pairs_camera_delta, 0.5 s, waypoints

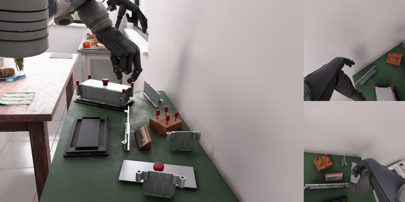R -74 -71 652, -4 85 52, 93 23 -30, 20, tips 15 29 124, 23 64 126, 6 64 126, -10 40 66, -22 39 59. L -89 -295 953, -2 94 33, -99 4 -16, 96, tips 15 12 123, 24 -105 124, 6 -106 125, -10 -40 67, -21 -39 60. Base. Camera 426, 8 -92 -38

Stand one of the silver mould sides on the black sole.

R: position x=+2 y=+54 z=+83 rotation rx=-6.3 ry=-17.8 rz=-16.9 grip=+1 thumb thumb_x=+0 thumb_y=+0 thumb_z=+0 index index_x=+0 index_y=+0 index_z=+0 middle middle_x=+0 middle_y=+0 middle_z=+0 ring ring_x=+0 ring_y=+0 ring_z=+0 little little_x=+0 little_y=+0 little_z=+0 | L: position x=+0 y=-1 z=+0 rotation rx=+0.0 ry=+0.0 rz=-0.1 thumb thumb_x=+0 thumb_y=+0 thumb_z=+0 index index_x=+0 index_y=+0 index_z=+0 middle middle_x=+0 middle_y=+0 middle_z=+0 ring ring_x=+0 ring_y=-1 ring_z=-1 little little_x=+1 little_y=+1 little_z=+0 | base forward=+0 left=+0 turn_left=+0.0
